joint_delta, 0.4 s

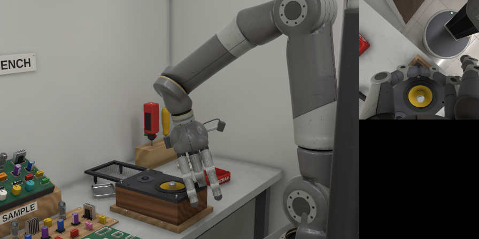R joints 4 3 6 121 -36 80 -149, 416 -49 890, -18 -22 -96, -71 70 -3, 0, tips 0 -12 158, 30 106 170, 0 7 160, -30 107 170. Torso joints 573. Base. Camera -342 869 1341, 66 -72 -23, -74 -68 1

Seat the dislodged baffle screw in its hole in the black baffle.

R500499500498499504498501t500503499i500492504m500496498r500491505 B500500500
